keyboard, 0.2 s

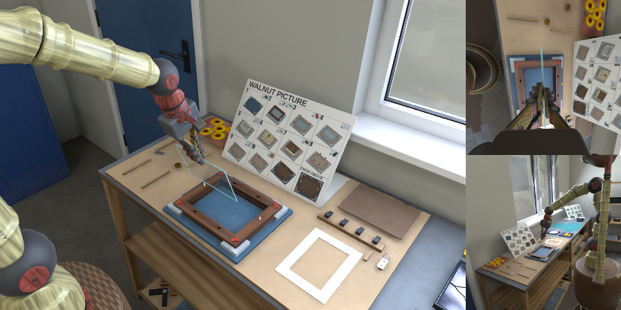R -107 592 826, 21 95 24, 64 -32 70, 2. Camera 1597, -1 58 81, 100 2 0

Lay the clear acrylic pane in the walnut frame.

> d39 f1 s17 j1 x2
